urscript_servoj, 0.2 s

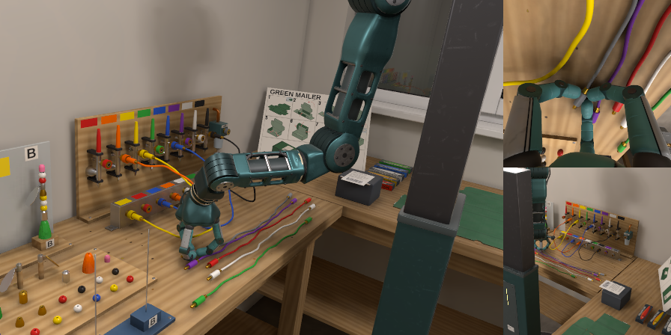R joints -50 2 86 -39 -76 -103, 343 206 852, 0 0 -100, -93 36 0, 13, tips 0 -20 137, 8 5 137, -13 7 136. Torso joints 836. Base. Camera -167 1000 1403, 42 -85 -32, -88 -47 10
servoj([-0.8641, 0.0273, 1.4985, -0.6733, -1.3240, -1.8048])
rq_move(233)
set_thumb([0.000, -0.020, 0.137])
set_index([0.008, 0.005, 0.137])
set_middle([-0.013, 0.007, 0.136])
set_torso([0.836])
set_base([0.000, 0.000, 0.0000])

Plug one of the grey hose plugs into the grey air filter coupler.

rq_move(235)
set_thumb([0.000, -0.019, 0.137])
set_index([0.007, 0.005, 0.136])
set_middle([-0.012, 0.007, 0.136])
set_base([0.000, 0.000, -0.0003])
